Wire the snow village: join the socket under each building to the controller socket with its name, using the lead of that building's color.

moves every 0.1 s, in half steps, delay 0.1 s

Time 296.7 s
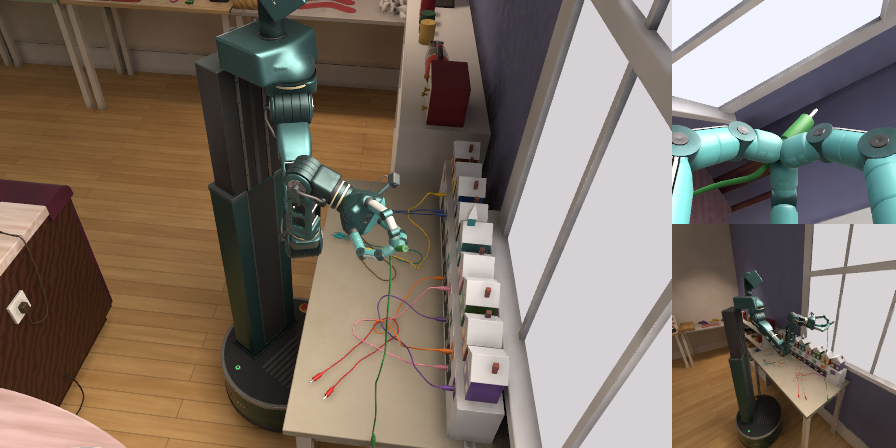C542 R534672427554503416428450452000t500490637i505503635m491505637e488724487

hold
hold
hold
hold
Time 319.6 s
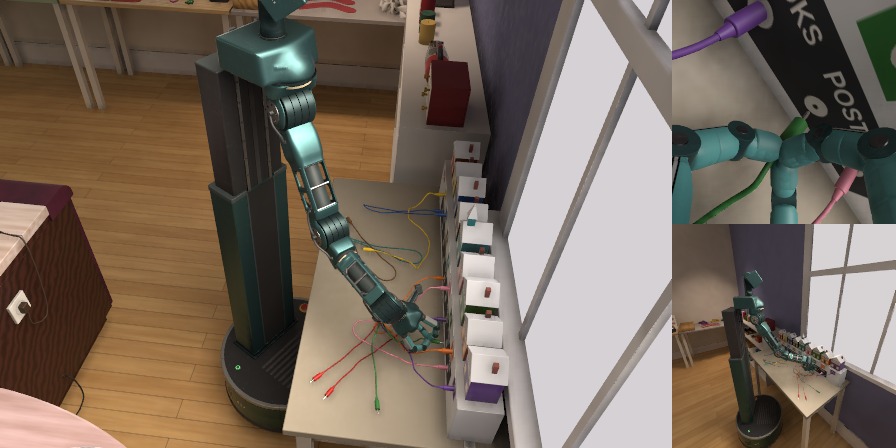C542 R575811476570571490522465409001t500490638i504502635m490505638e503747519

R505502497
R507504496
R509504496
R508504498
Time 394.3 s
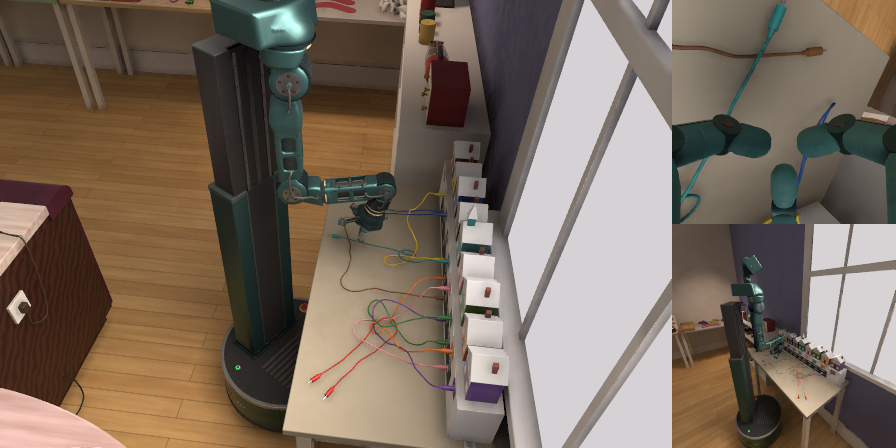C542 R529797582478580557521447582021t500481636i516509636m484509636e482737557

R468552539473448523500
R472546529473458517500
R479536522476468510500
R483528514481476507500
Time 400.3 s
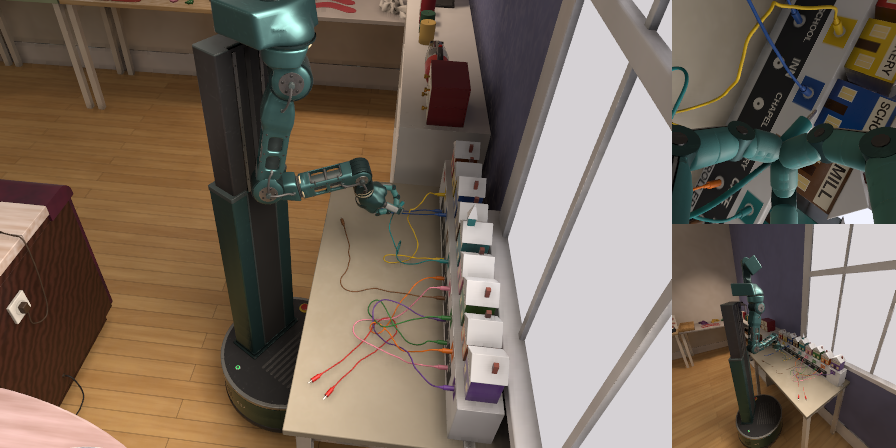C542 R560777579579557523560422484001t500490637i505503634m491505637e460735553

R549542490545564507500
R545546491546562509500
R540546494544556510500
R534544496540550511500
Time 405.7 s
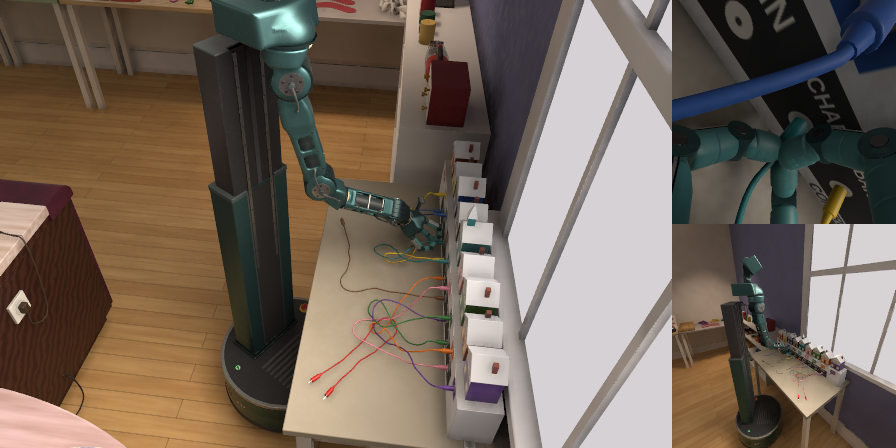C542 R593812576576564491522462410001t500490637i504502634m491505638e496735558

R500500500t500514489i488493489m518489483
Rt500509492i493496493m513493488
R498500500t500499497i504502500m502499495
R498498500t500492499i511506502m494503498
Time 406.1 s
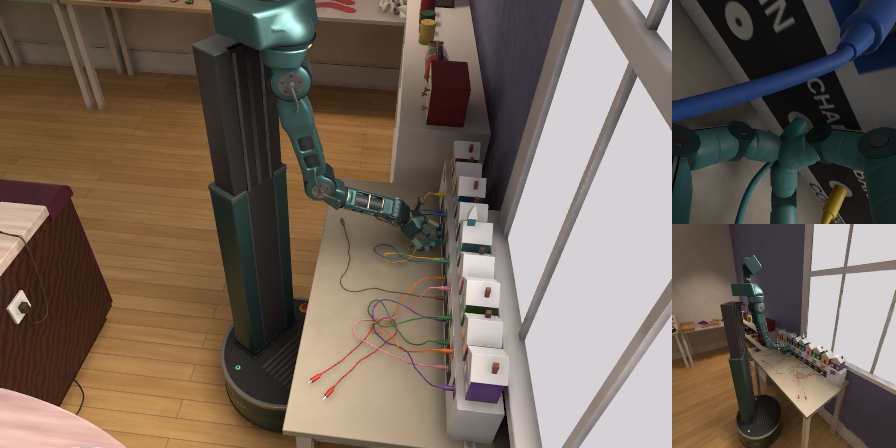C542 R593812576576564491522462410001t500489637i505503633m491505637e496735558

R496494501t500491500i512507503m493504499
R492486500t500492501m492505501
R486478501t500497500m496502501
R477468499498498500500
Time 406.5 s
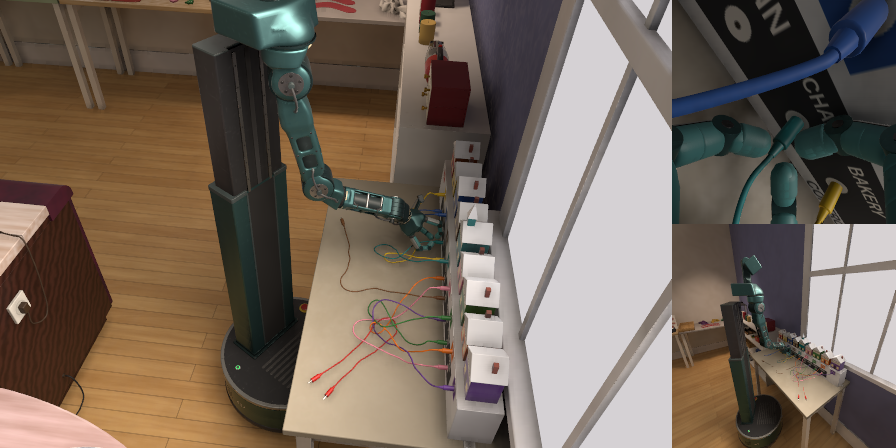C542 R592810576576564491522462410021t500480637i516509636m484509636e494735558

R459458492493484498500t500501500
R438448484486468493500
R425430488481452488500
R418418500476442487500
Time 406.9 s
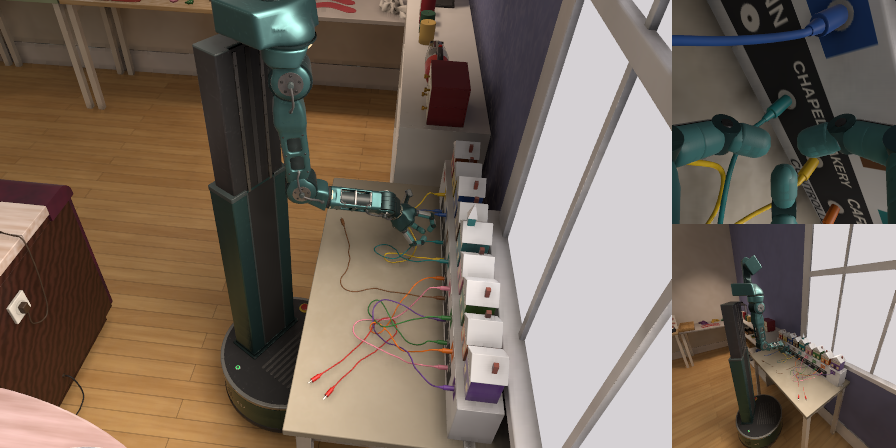C542 R582800574579562499534455417022t500481636i517510636m483510636e482737556

R408434512475436492500
R400462522473432500500
R395486532477430508500
R393496541482430513500
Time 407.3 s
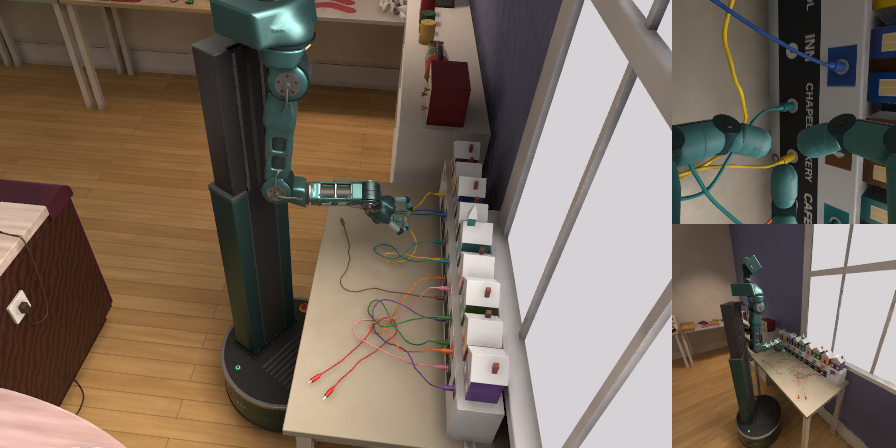C542 R563788578575561524563442449022t500481636i517510636m483510636e466736556

R394502547487430515500
R398508548488428517500
R403522549490428519500
R409538547493428522500
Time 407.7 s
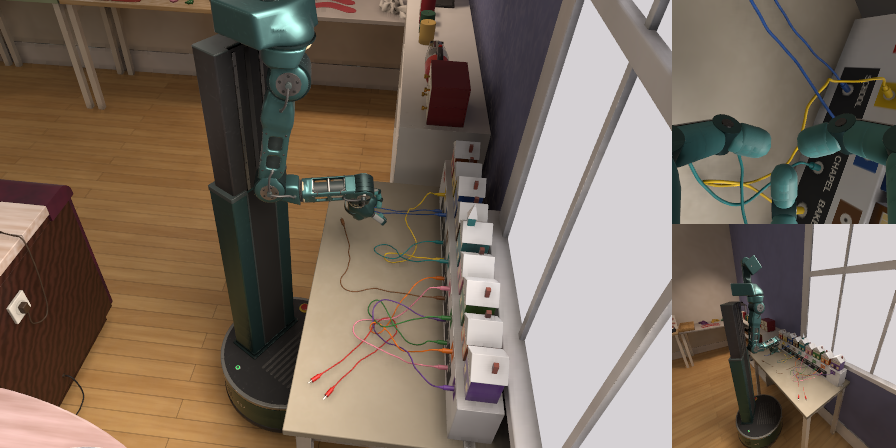C542 R541789588550571549584447491022t500481636i517510636m483510636e461735555

R419552547492430525500
R430558544492434525500
R444560541491442523500
R457556533492452518500
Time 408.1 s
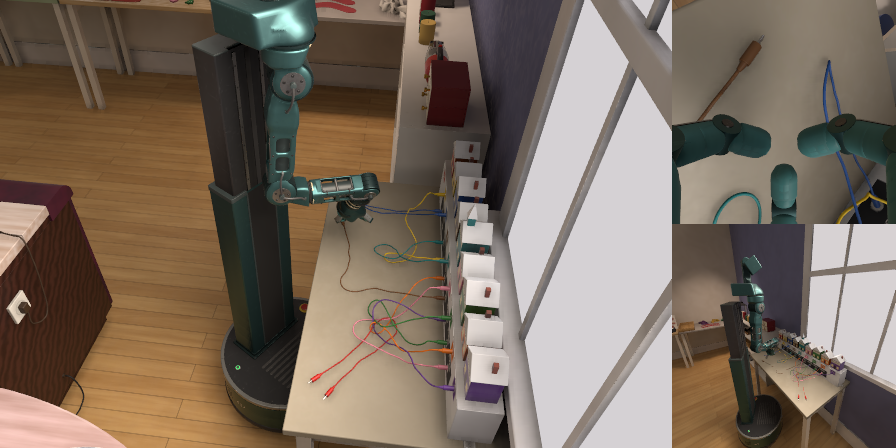C542 R524800597511579560585462535022t500481636i517510636m483510636e468736554

R467548527491462515500
R476536518492470510500
R488520509495482505500
R497508503
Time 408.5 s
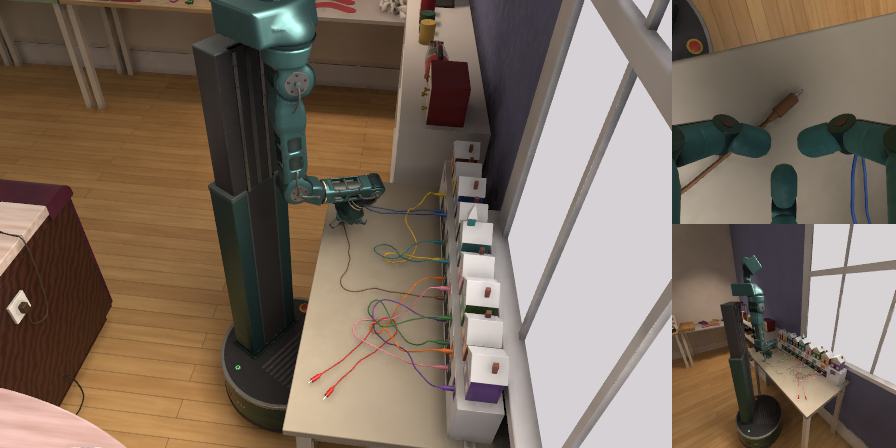C542 R517809602489583555576472558022t500481636i517510636m483510636e478737556

hold
hold
R497508513500502500500
R494520526
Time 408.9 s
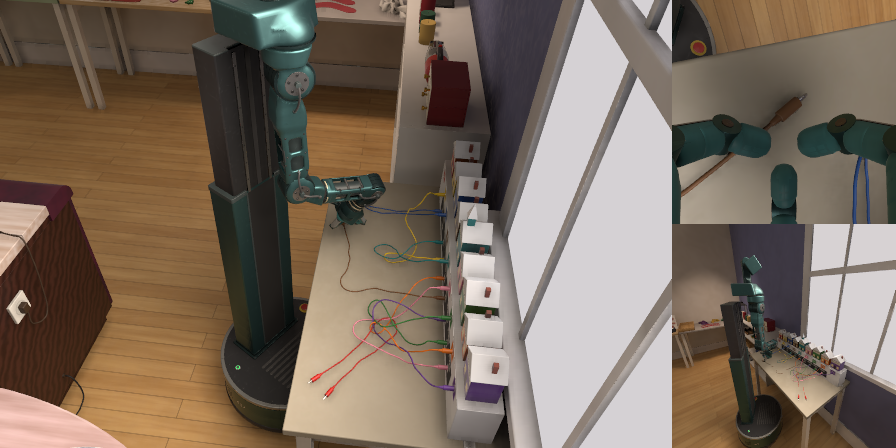C542 R516810603488583555576472559022t500481636i517510636m483510636e479737557

R492532533500502500500
R494538532500502500500
R494538524
R497534513
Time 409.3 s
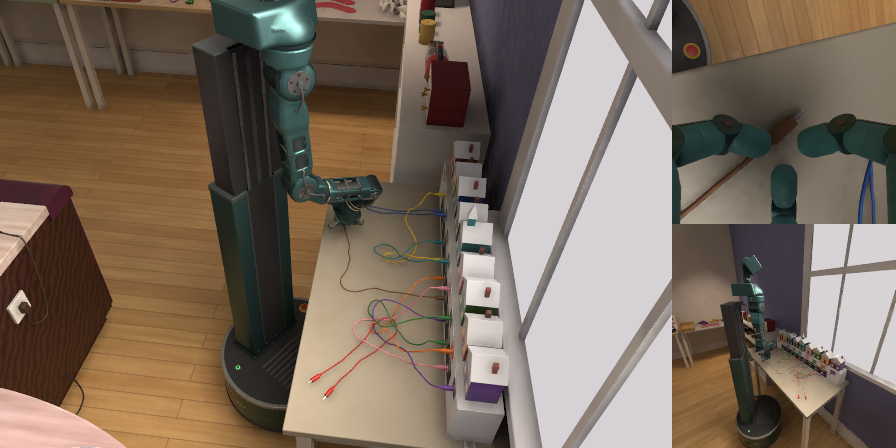C542 R515817609489583555577472558022t500481636i517510636m483510636e482737558

R499526504
R500518500
hold
R500504500
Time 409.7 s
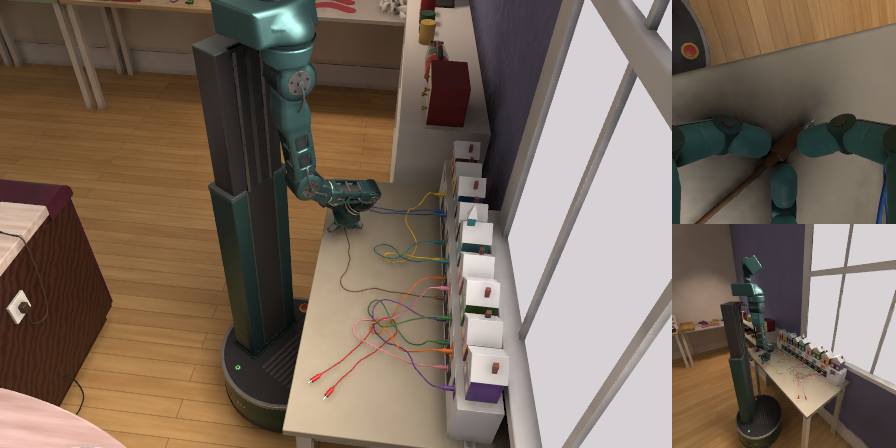C542 R515822610489583555577472558022t500481636i517510636m483510636e485737560

R500500500
hold
Rt500503500i498499500m502499500
R502502500500496500500t500505500i496497500m504498500
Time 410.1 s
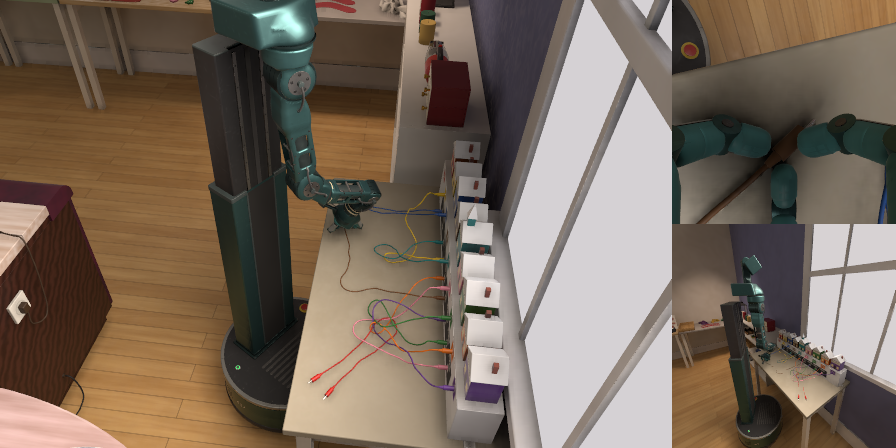C542 R515822610489583555577472558021t500482636i516509636m483510636e485737560

R504504501500492500500m504498500
R505504503t500504500i496497500m504497500
R502504501t500504500i496497500m504498500
Rt500504500i496497500m504498500
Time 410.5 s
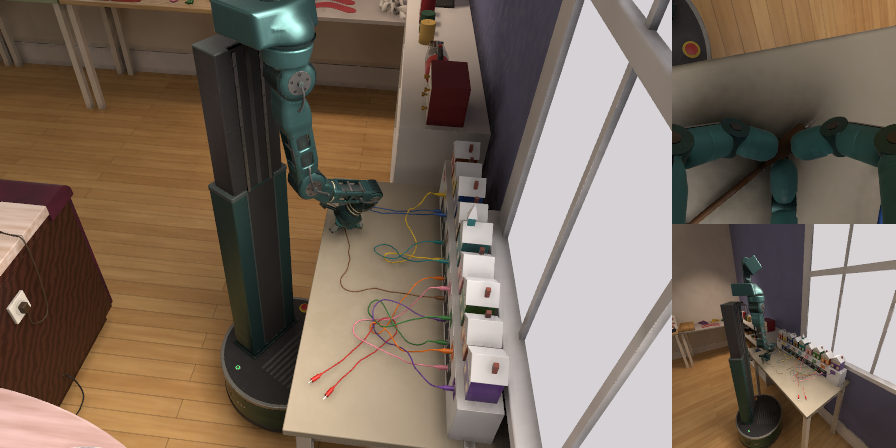C542 R516822610487583554575472560010t500487637i512507637m488507636e487736561

Rt500500499i499499499m500500499
Rt500502497i497498497m504498497
R498502500i496498497m504497496
R498496500t500503498
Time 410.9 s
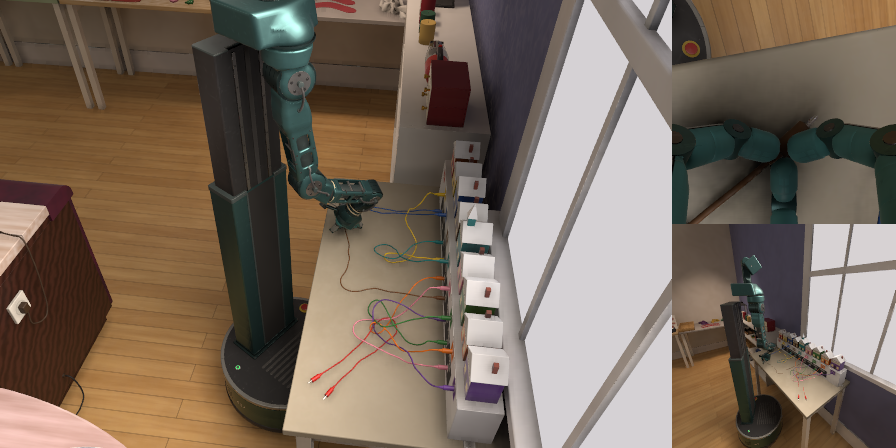C542 R516822610487583554575472561007t500488636i509505634m489506636e487736561

R498486500m504498498
R500474500t500504498i498499500
R500468500t500504498m505497497
R500478500i498499500
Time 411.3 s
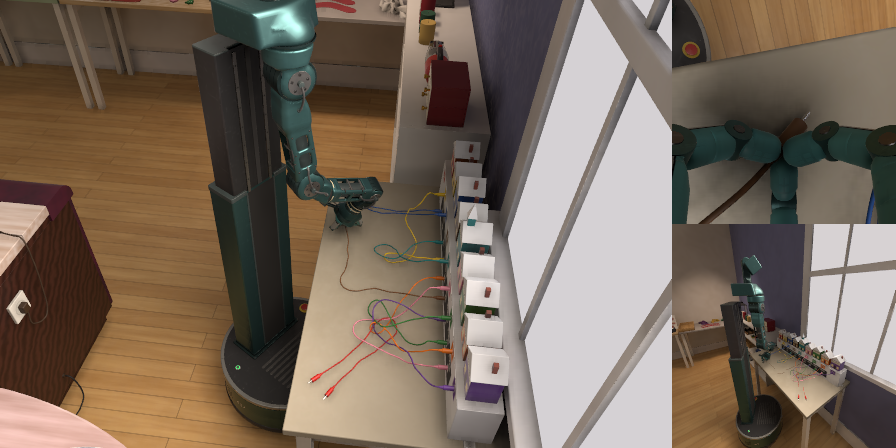C542 R515819610487583554575472561005t500488636i508504634m490506636e485737560

R500490500i497498498m506497496
Rt500504498
hold
hold
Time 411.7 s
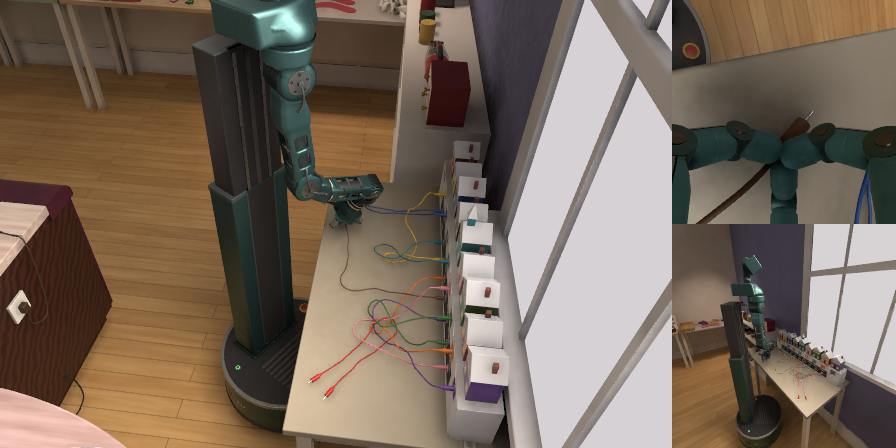C542 R515817610487583554575472560002t500489636i506503633m490506636e484737559

R511468487504518501500t500505497i497498499m507496496
R526434471508538500500t500506496i495497497m508495494
R538412456511554495500t500507496m509495494
R547408449510562491500t500508495i494496496m510494492
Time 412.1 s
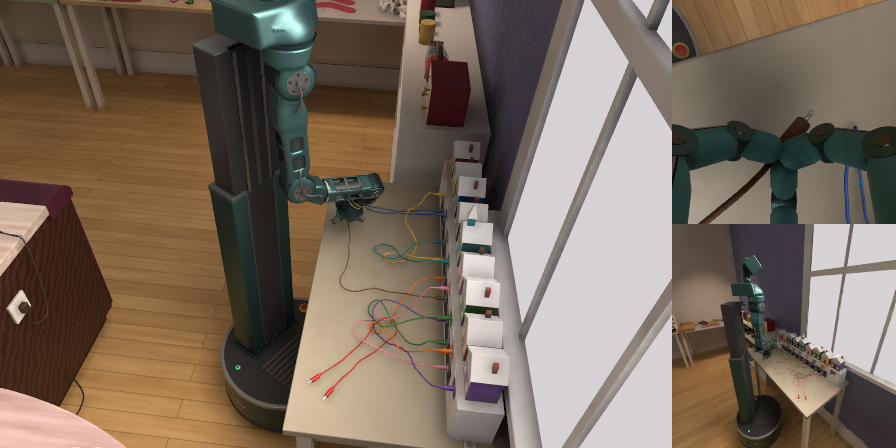C542 R519808607496581559584470546002t500489636i505503633m490506636e480737557

R556412445508570490500t500509494i493496495m512493491
R566422443503572489500t500510493i491495494m513492490
R578434440503574487500
R588444439502574485500i491495493
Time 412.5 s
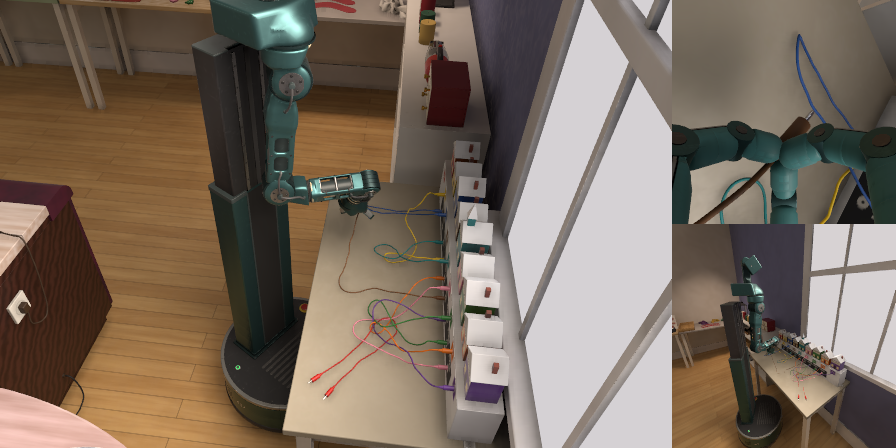C542 R532791595530578555593462502001t500490637i505503634m491505637e467736554

R591456436503572487500t500511493m514492489
R593468434502572491500
R592486432503574495500t500509493i493496494m512493490
R590504430506574499500t500509494i493496495m511494491
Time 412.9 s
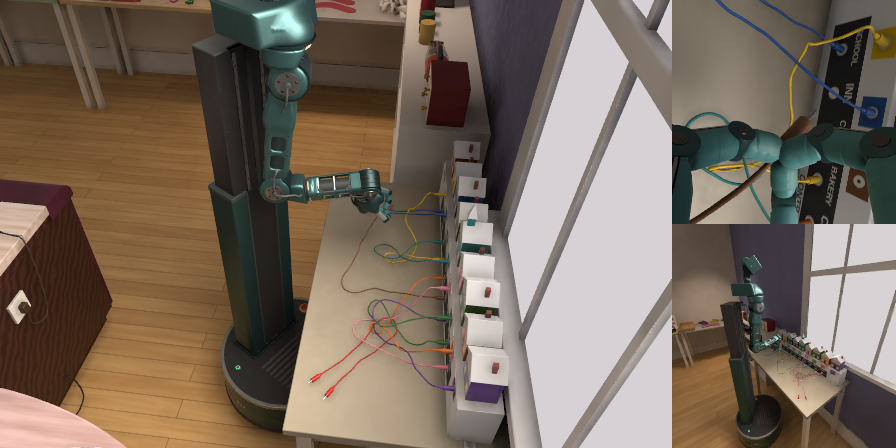C542 R552783581559573533578456456001t500490637i505503634m491505637e465736556

R589520433506570501500t500510493i492495494m512493490
R588530439509568502500t500511492i491495493m513492489
R584532455509558504500i490494493
R579532470511550503500
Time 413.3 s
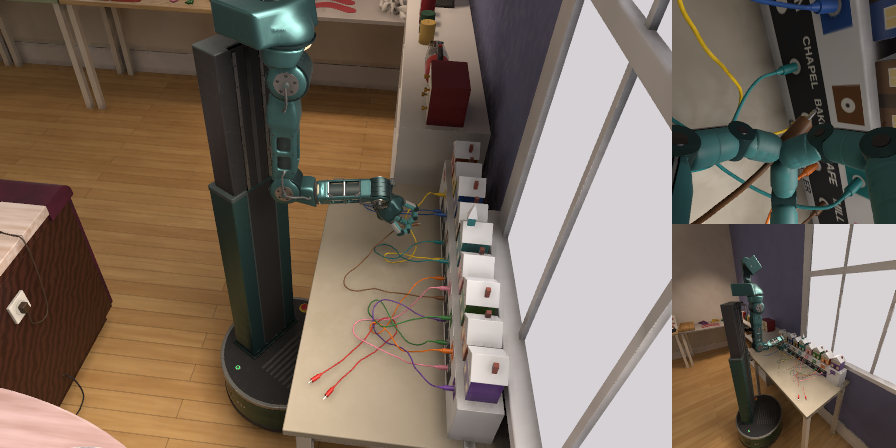C542 R570787567568573505548461422001t500490637i505503634m491505637e472737556

R566526484509538502500m514492488
R551520491508528500500
R528510497504516501500
Rt500510493i492495494m512493490
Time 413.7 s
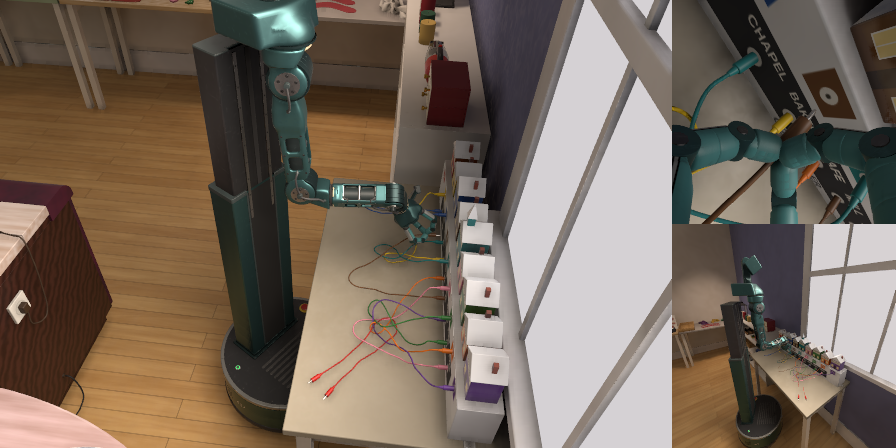C542 R583792563566575492527467410001t500490637i505503634m491505637e484737556

R498500500500500500500t500508494i494496496m511494492
R498500500
hold
R502500500t500509494
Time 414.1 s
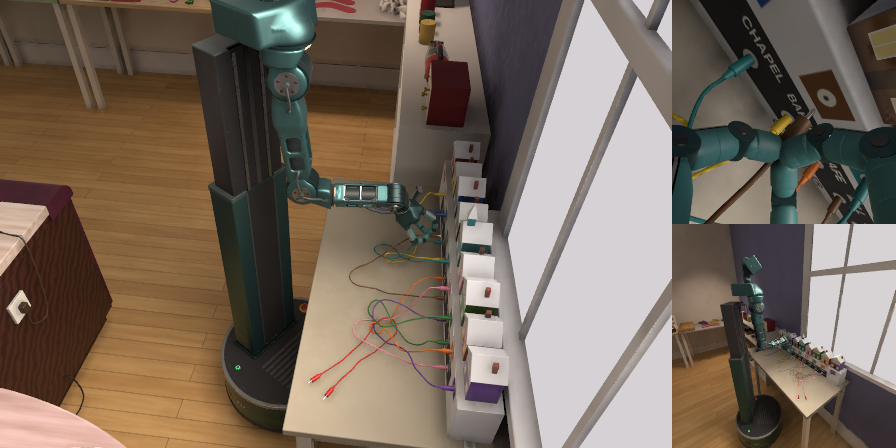C542 R583792564566575492527467409001t500490637i505503634m491505638e484737556

R513500501500504498500
R521500501500508498500
R520500499
R514502497
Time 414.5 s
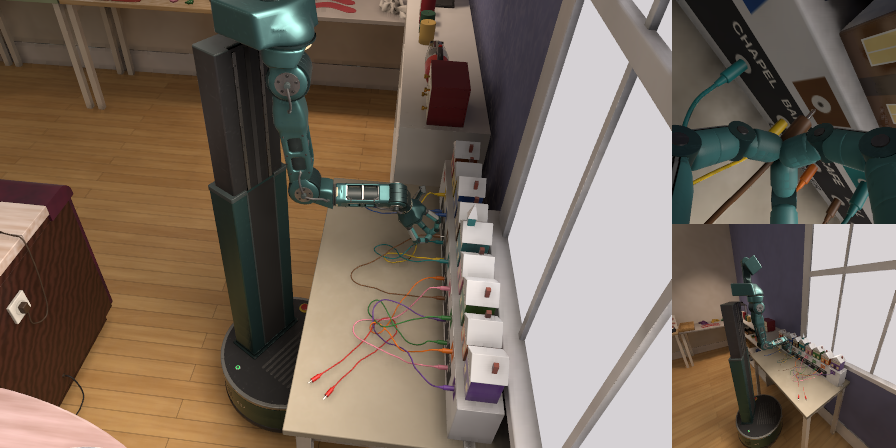C542 R586792564566574490523466409001t500490638i505503634m491505638e486737556

R509504494
R507504494
R508500498
R508498500
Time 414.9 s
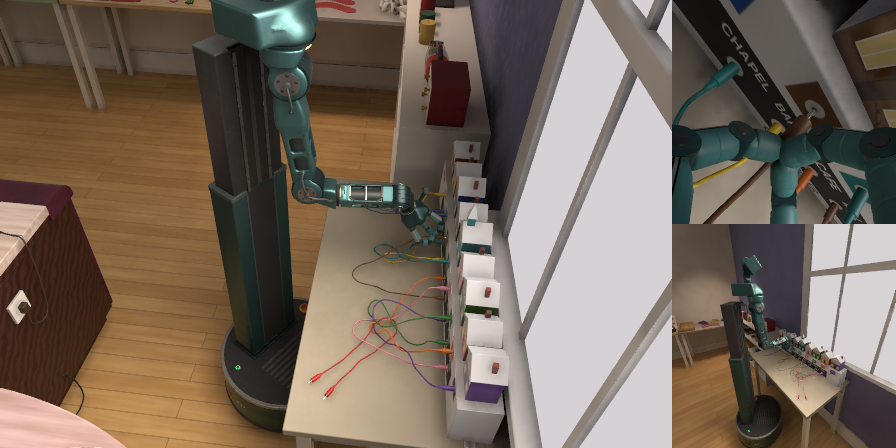C542 R588793563566574490523466409001t500490638i505503634m491505638e488736555

R508498500
R510498500i493496494m512493490
Rt500510492i491495493m513493489
Rt500511491i490494492m514492488
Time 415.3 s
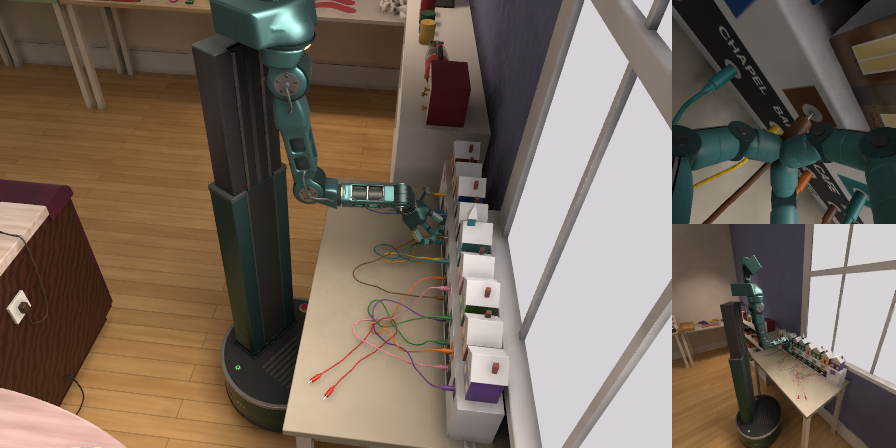C542 R589793563566574490523466409001t500490638i505503634m491505638e489736555

hold
hold
R508498498498498492500t500513490i488493490m517490485
R512498497498496484500t500515488i485492487m519489482
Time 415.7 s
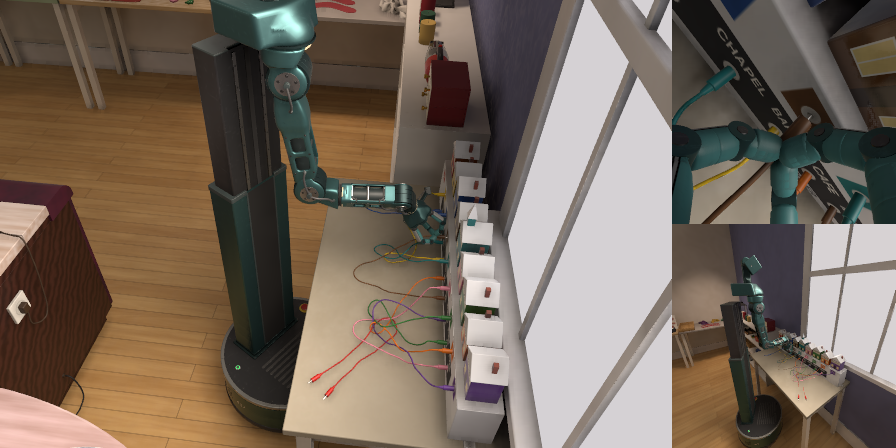C542 R589793563567573490523466409001t500490637i505503634m491505638e489736555

R514498499497494480500t500516488
R518496498498496482500
R528492495499498486500
R535488493
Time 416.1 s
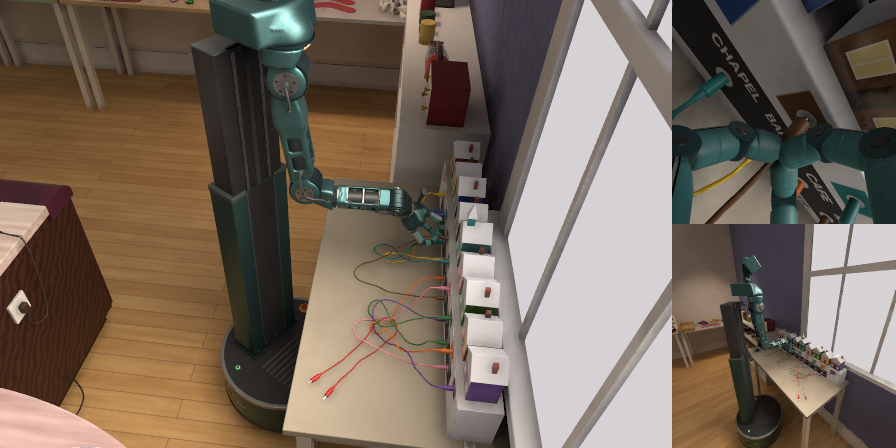C542 R590793563574566491522463410001t500490637i505503634m491505638e487737555

R542486494
R539486492
R541486492
R539488492
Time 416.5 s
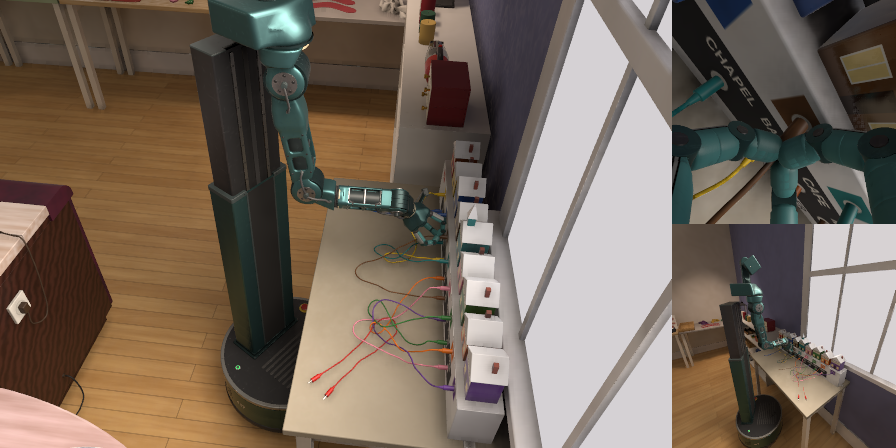C542 R591793562574567491523463410001t500490637i504502634m490506638e489736555

R522494497
R504500499
R500500500499500496500
hold
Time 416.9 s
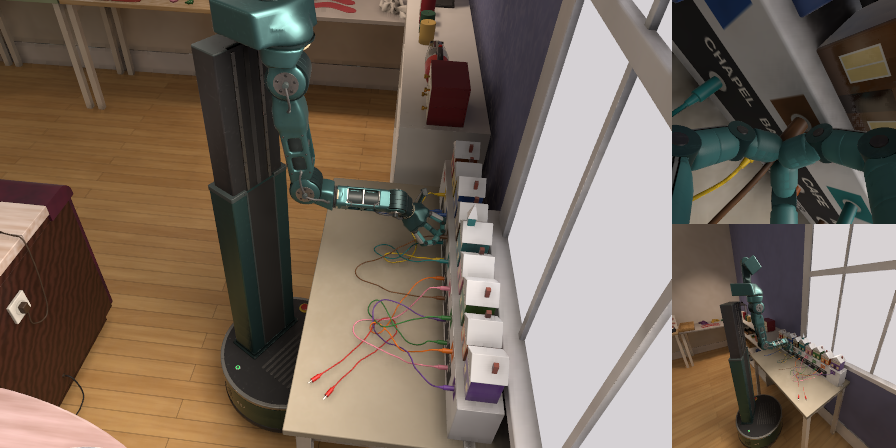C542 R591793562576565491522462410001t500490638i504502634m491505638e487737555

hold
hold
R502500500t500516487
R500500500t500510491i491495492m514492487
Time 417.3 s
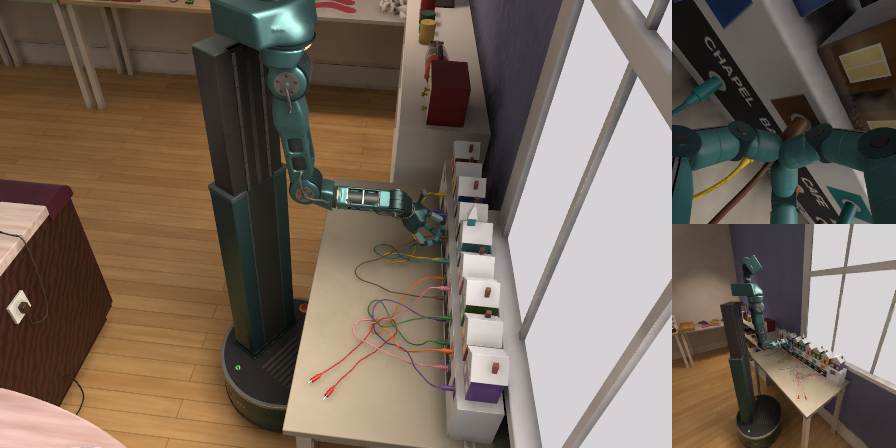C542 R591793562576565491522462410001t500490638i504502634m491505638e487737555

Rt500500496i503502499m503498494
R498498500t500492498i511506502m494503498
R496494501t500491500i512507503m493504499
R492488502t500491501m492505500
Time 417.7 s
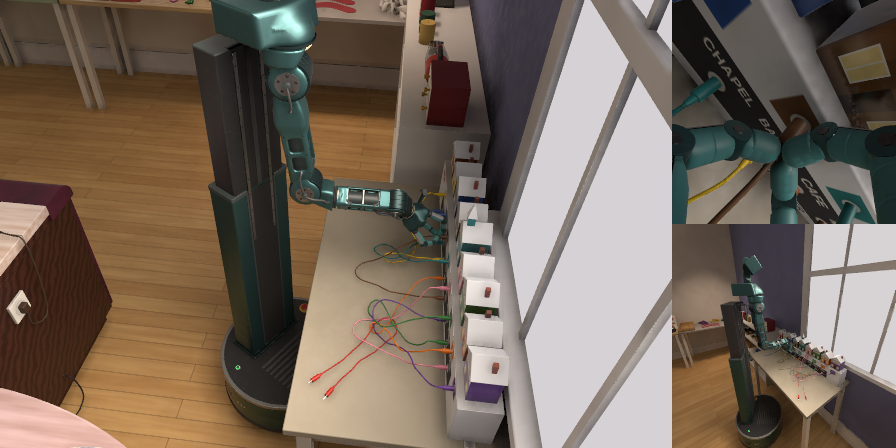C542 R591792562576564491522462410013t500484636i512507635m487507636e486737555

R486478501t500497501m496502501
R478468501
R454456497502504501500
R429448487505510505500
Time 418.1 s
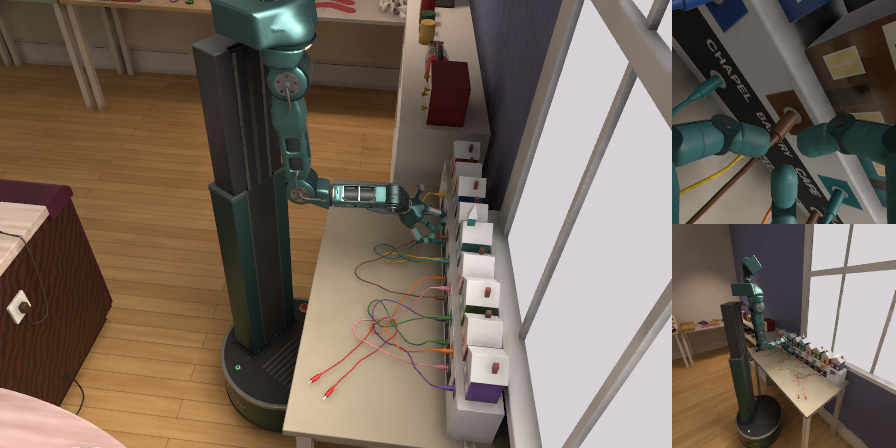C542 R588787563576565491522462410022t500481637i516509637m483510636e483737556

R412446462506520509500
R408452436505530511500
R417466407501542514500
R433480387498550515500
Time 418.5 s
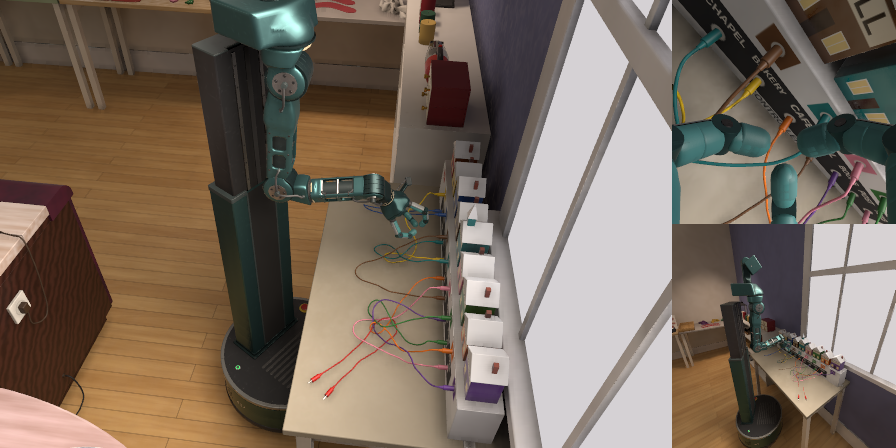C542 R570777553569570482509467406022t500481637i516510637m483510637e468736557

R445490376496556516500
R448494373495560514500
R446500373497564511500
R440506373499566511500
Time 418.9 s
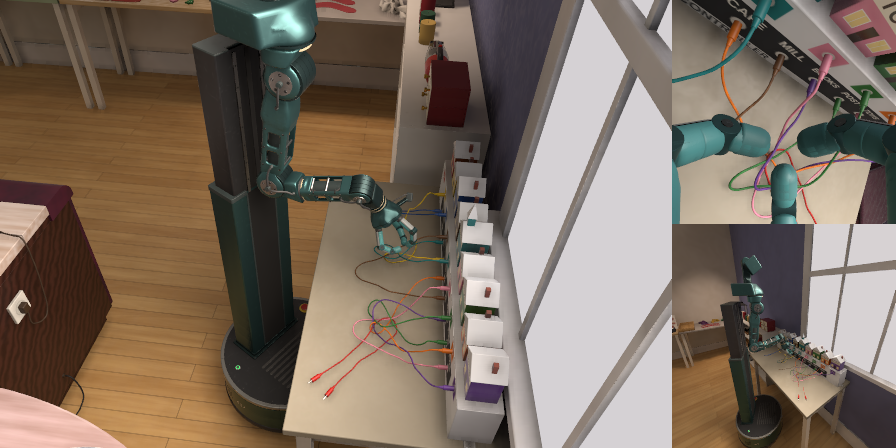C542 R558775528550575457477464410022t500481637i516510637m483510637e464736561

R438512373500568508500
R438518375499568506500
R438524375499568504500
R439528377499568502500
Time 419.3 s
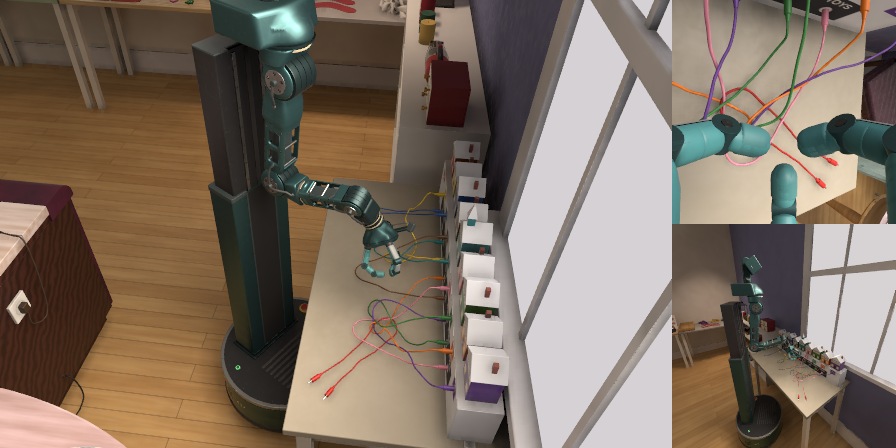C542 R544778503522578441440463429022t500481637i516510637m483510637e468736563

R437532378498568499500
R434536380499566496500
R430544383499564494500
R431552387499562494500
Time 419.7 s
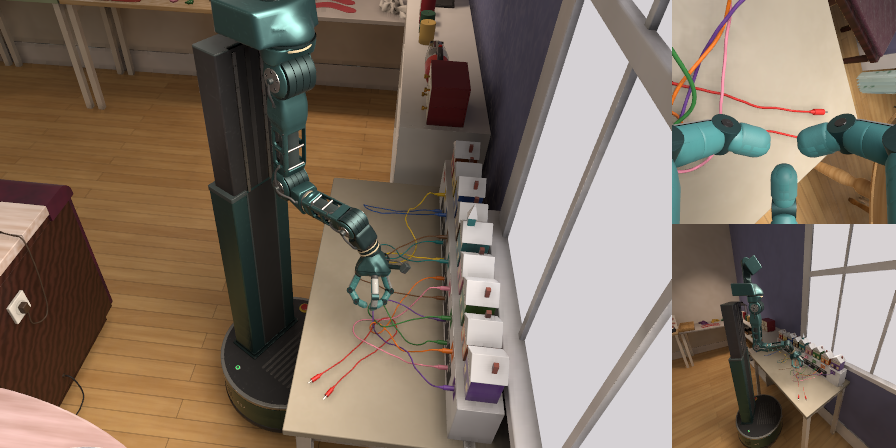C542 R530784478494578437414464463022t500481637i516510637m483510637e475737559

R433564395501558494500
R437572404502554493500
R447576418504546493500
R457572434507538494500
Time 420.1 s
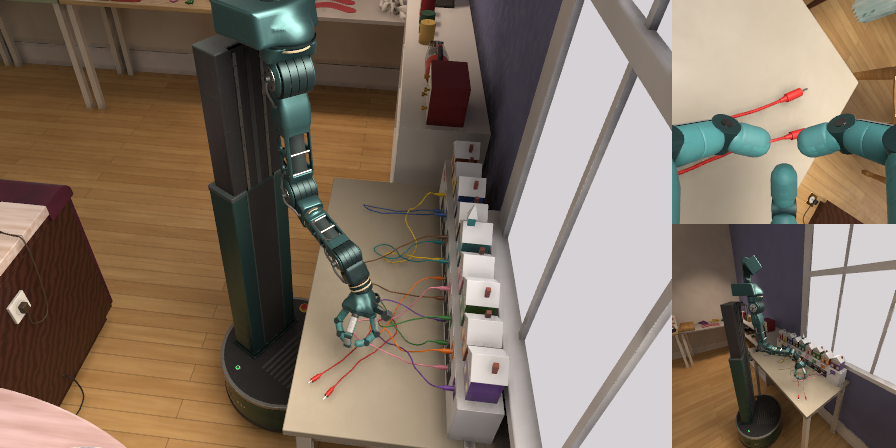C542 R516797458474579445405468499022t500481637i516510637m483510637e482737549

R468562452507530494500
R476550469505524495500
R486530485
hold
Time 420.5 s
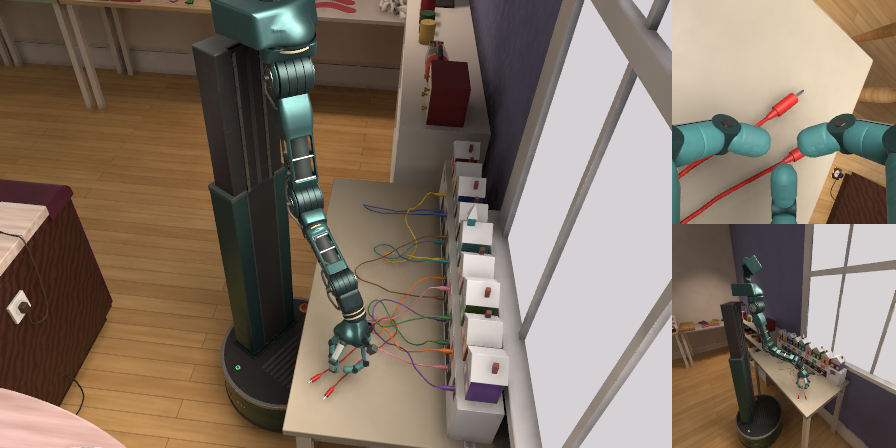C542 R510809450467583455406472517022t500481637i516510637m483510637e487734537

R500500500500500500500
hold
hold
R493510487500502500500
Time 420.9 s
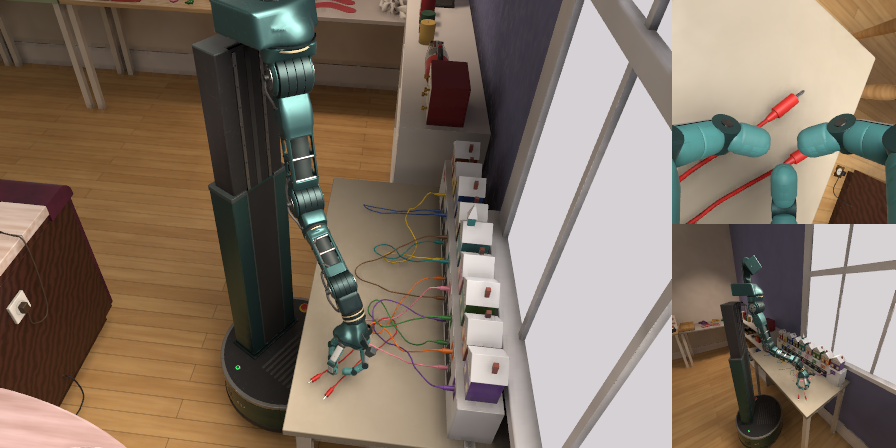C542 R509810450467583455406472517022t500481637i516510637m483510637e487734535

R486520477500504500500
R482532469500504500500
R483538473500504500500
R487538481
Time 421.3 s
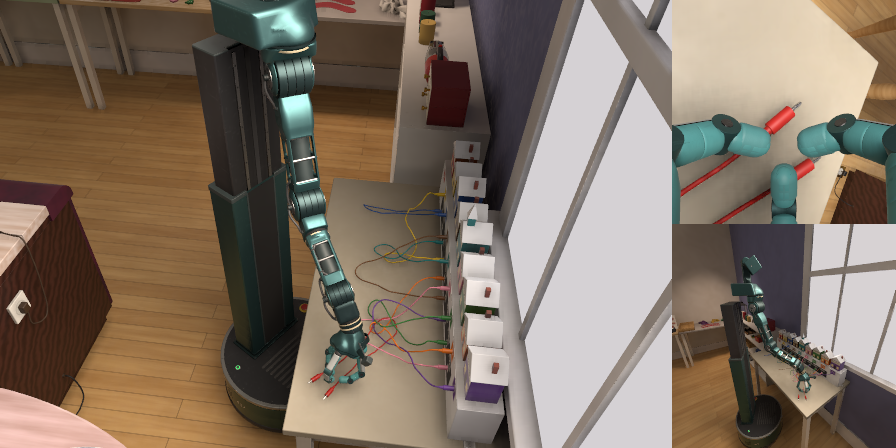C542 R507815445466583456406472519022t500481637i516510637m483510637e488732530

R493534489
R497526497
R498518499
hold
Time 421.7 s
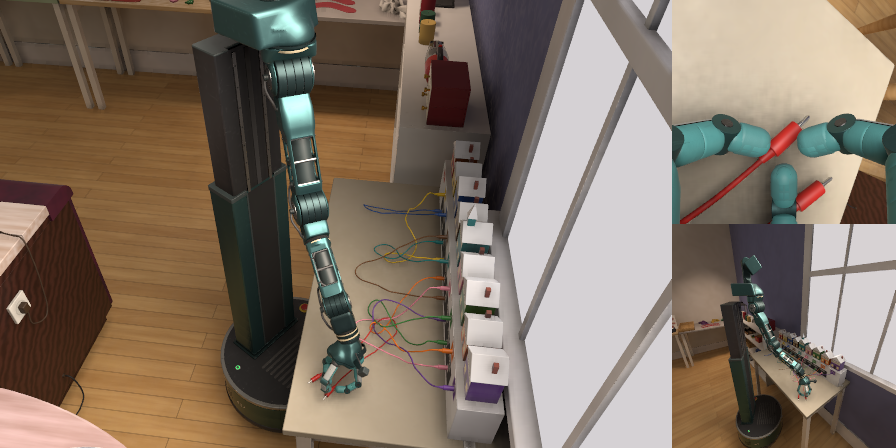C542 R505821443465583456406472520022t500481637i516510637m483510637e490729522

R500502500
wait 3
R500502502t500503500i497498500m502499500
R502504501500498500500t500506500i495497500m504497500
R502504501
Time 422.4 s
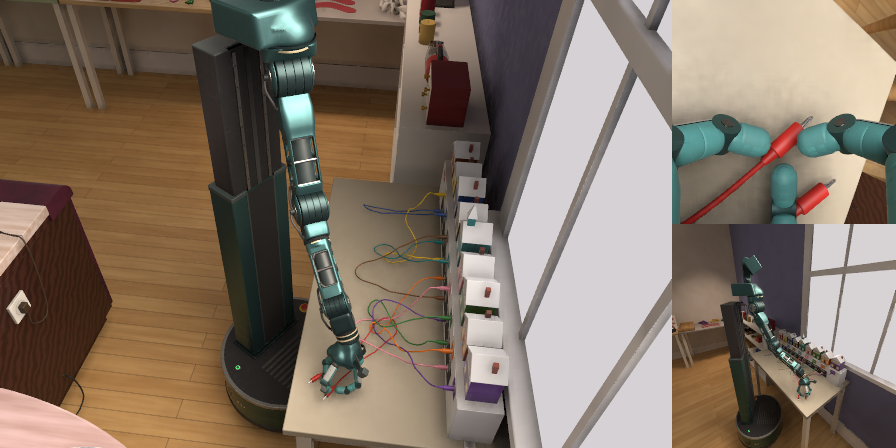C542 R505822443465583456406472520019t500482637i515509637m484509637e491729521

Rt500505500i495497500m504497500
R500502500t500504500i495497500m504497500
Rt500504500i495497500m504497500
Rt500501498i498499498m502499498
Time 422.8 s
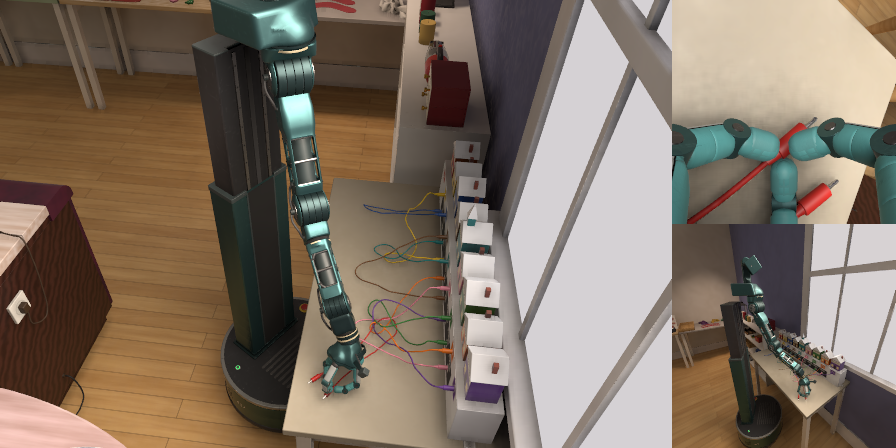C542 R505822443466583455406472519010t500487637i511506637m488507637e491728521

Rt500503497i496497496m505497496
R498498500
R500488500i498499499
R500474500t500503497m505497496
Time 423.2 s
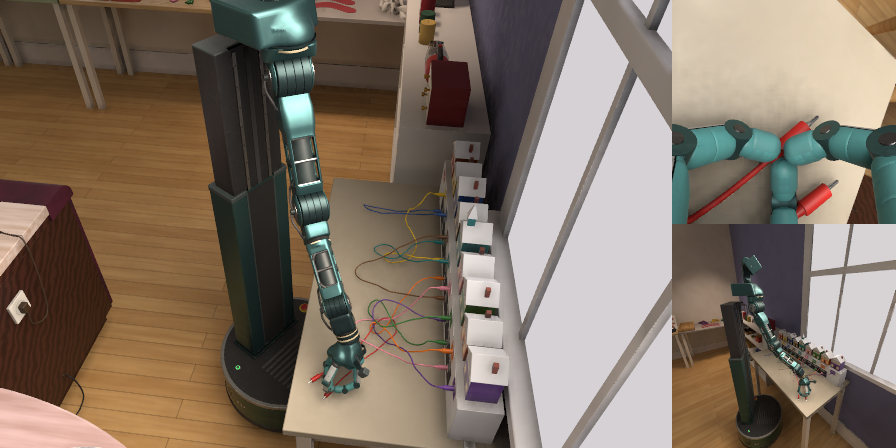C542 R505822443466583455406472519006t500488637i508504634m489506636e491729521

R500466500t500505497i498499500m506496496
R498476500i496498498
R500490500
hold
